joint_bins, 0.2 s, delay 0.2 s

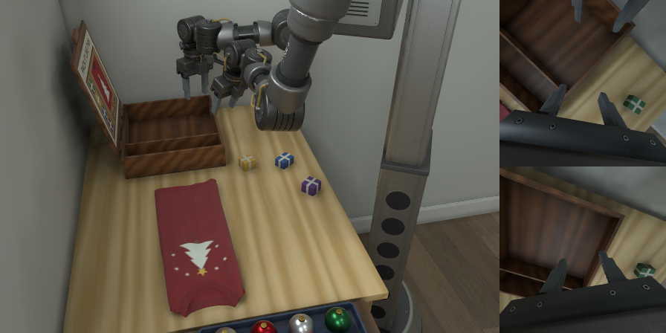R joints 27 -9 -19 66 49 -93 0, 556 -134 896, 2 5 -100, -47 -88 -5, 59. L joints 15 -5 -59 87 22 -80 9, 435 -70 896, 35 -13 -93, -47 -88 -5, 60. Torso joints 945. Base. Camera -88 1139 1610, 28 -76 -58, -94 -33 -2

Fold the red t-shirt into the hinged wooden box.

126 130 124 133 130 125 128 138 128 130 125 131 130 127 129 140 128 128 128 142
